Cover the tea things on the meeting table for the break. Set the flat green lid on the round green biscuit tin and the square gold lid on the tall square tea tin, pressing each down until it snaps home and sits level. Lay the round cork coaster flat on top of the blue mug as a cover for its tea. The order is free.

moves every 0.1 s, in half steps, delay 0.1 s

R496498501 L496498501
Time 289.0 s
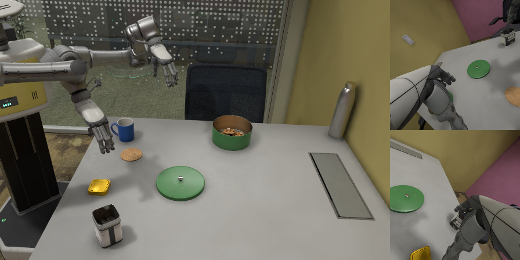C532 R423662487500600500568500427104t509490633i525612635m507613635r489613631e334592458 L469646585499600500432500573104t509510633i525388635m507387635r489387631e428651669

hold
Rr500489501
R497498499r499455493
Ri501500500r499437468
Rr500447443
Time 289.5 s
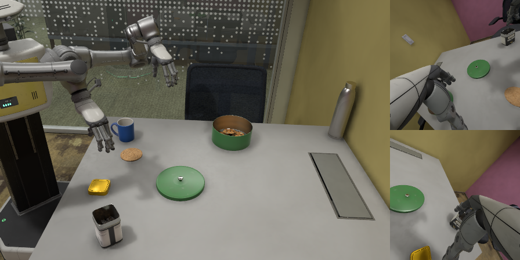C532 R423662487500600500568500427104t509490633i525612635m507613635r488581629e335592458 L469646585499600500432500573104t509510633i525388635m507387635r489387631e428651669

Rr500476450
Rr501496473
hold
Rt500502501i500499500
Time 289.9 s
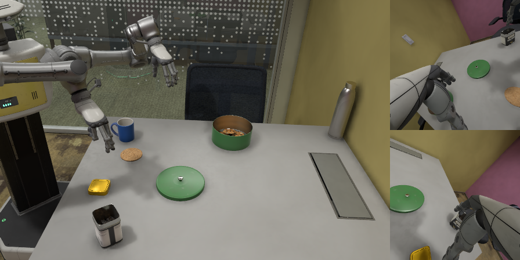C532 R423662487500600500568500427104t509490633i526612635m507613635r488543572e335592458 L469646585499600500432500573104t509510633i525388635m507387635r489387631e428651669

R494510502500496500500t501505501i500496501m500496500r501500499
R491526505500488500500i500495501m500495500
R486548509499478498500i500497500
R482564510499470498500t500501500m500498500
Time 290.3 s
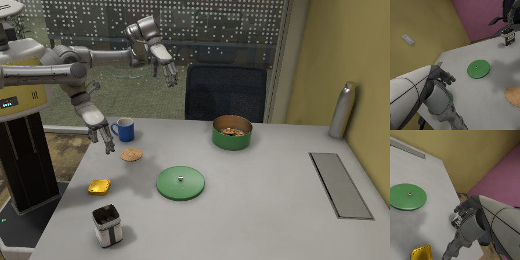C532 R423666487500600500572500431098t509494634i526608636m507609635r489543571e334593457 L469646585499600499432500573104t509510633i525388635m507387635r489387631e428651669

R480576511499464498500
R481580513501462497500
R479580513502464499500t499500500i500498500m500498500
R479580513500464500500t499509502i499493501m500493500r500501497
